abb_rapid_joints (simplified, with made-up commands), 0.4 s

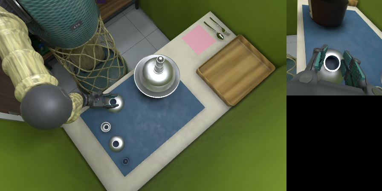R joints 111 -1 -1 135 133 -64 -22, 496 -80 64, 38 64 -67, 86 -50 0, 48. Torso joints 752. Camera 780 -78 1116, -18 15 -97, 63 78 0
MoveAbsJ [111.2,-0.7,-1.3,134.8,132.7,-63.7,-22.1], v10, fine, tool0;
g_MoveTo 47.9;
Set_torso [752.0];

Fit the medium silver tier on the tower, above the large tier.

MoveAbsJ [112.9,-0.6,-1.2,136.0,132.5,-63.2,-21.8], v40, fine, tool0;
g_MoveTo 35.0;
